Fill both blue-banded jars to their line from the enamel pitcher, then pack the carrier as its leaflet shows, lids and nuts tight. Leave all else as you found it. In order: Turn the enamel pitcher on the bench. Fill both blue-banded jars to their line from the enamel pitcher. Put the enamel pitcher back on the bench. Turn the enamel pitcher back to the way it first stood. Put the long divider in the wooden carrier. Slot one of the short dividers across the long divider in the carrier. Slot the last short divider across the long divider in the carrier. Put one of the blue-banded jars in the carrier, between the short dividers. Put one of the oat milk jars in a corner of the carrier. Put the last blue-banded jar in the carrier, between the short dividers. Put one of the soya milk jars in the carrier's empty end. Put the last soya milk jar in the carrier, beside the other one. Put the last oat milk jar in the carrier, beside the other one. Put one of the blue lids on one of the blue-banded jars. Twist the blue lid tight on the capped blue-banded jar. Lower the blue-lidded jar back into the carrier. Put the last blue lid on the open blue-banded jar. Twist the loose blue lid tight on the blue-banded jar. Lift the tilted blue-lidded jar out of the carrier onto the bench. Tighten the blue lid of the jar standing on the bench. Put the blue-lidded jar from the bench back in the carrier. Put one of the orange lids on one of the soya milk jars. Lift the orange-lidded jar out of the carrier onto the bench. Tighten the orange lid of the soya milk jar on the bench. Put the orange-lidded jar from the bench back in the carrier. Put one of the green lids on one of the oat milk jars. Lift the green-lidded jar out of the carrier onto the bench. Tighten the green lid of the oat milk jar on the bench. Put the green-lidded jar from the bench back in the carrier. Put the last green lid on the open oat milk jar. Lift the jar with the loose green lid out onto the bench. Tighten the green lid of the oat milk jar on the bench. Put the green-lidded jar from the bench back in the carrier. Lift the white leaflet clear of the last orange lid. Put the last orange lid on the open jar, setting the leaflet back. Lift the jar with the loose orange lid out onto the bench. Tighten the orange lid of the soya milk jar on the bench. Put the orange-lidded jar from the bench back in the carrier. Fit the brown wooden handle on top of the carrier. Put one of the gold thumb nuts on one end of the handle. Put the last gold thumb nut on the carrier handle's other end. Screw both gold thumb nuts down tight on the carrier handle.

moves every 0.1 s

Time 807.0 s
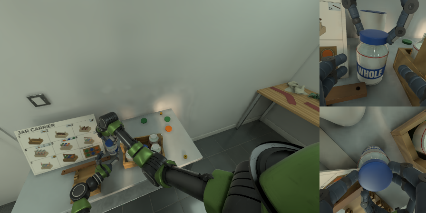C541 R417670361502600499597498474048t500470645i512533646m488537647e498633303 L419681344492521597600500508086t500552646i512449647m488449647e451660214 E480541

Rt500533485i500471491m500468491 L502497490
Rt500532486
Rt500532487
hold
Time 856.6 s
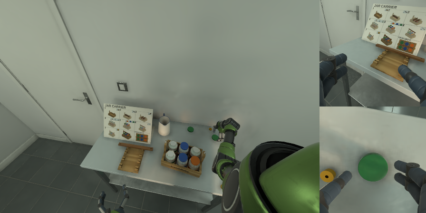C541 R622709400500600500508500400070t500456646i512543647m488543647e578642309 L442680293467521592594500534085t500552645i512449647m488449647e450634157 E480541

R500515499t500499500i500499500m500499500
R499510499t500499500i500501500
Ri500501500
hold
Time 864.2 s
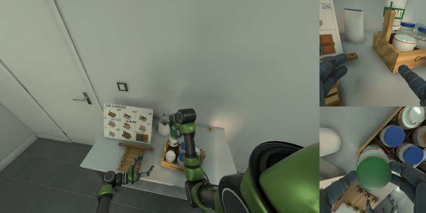C541 R525656370502600502554501416048t500468645i512533646m488533646e544656289 L478697338563521575577500436086t500552645i512449647m488449647e444661226 E480541

R478486520507469492500
R465502520508459493500
R455510515507455497500
R448516502505456502500
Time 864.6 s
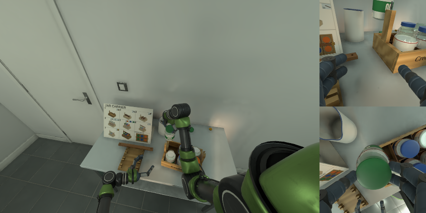C541 R515655376507599512584501446048t500467645i512533646m488533646e541654294 L478697338563521575577500436086t500552645i512449647m488449647e444661226 E480541

R448520488502459504500
R454524473498464503500
R461527461495468501500
R470531454493470499500
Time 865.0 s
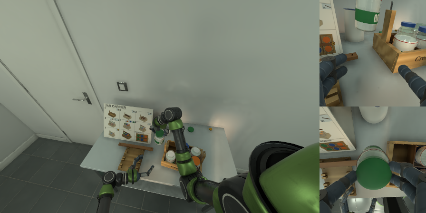C541 R499663370498599513599503488048t500468645i512533646m488533646e539655291 L479697338563521575577500436086t500552645i512449647m488449647e444661226 E480541

R476533452491470497500
R482537457492468496500 L500499499
R486539464494468497500
R492539476496476498500
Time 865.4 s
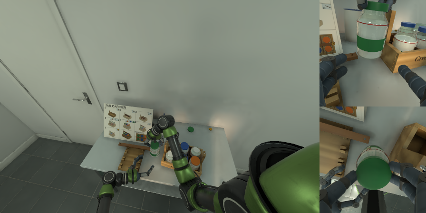C541 R491676356500600504597499525048t500468645i512533646m488533646e539657285 L479697338563521575577500436086t500552645i512449647m488449647e444661226 E480541

R496534487498486499500
R499526495
R500517498
R500509499
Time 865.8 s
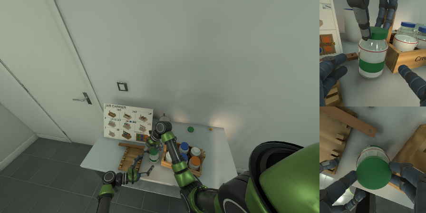C541 R490687353500600502593499537048t500468645i512533646m488533646e539658282 L478697338563521575577500436086t500552645i512449647m488449647e444661226 E480541

hold
hold
hold
hold
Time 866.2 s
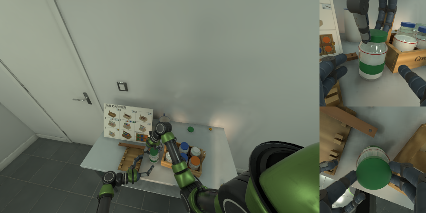C541 R490687353500600502593499536048t500468645i512533646m488533646e539658282 L478697338563521575577500436086t500552645i512449647m488449647e444661226 E480541

hold
hold
L499499498
hold
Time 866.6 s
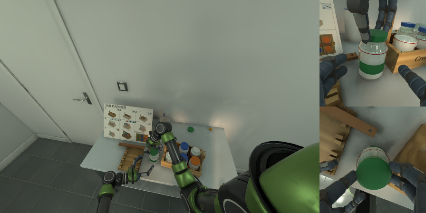C541 R490687353500600502593499536048t500468645i512533646m488533646e539658282 L478697338563521575577500436086t500552645i512449647m488449647e444661226 E480541

hold
hold
hold
L505501506
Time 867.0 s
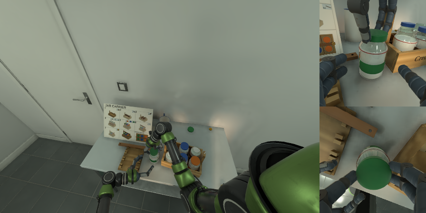C541 R490687353500600502593499536048t500468645i512533646m488533646e539658282 L478697338563521575577500436086t500552645i512449647m488449647e444661226 E480541

L511503512
L516505519
L519506521
L519506521
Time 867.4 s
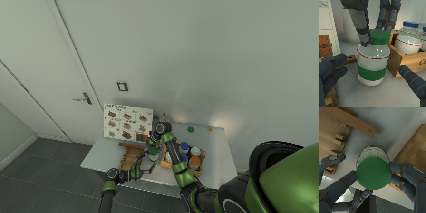C541 R490687353500600502593499536048t500468645i512533646m488533646e539658282 L483699344563520575577500436086t500552645i512449647m488449647e444660232 E480541

L518505520
L516504518
L513503515t500495500i500504500m500504500
L509502510t500487500i500512500m500512500
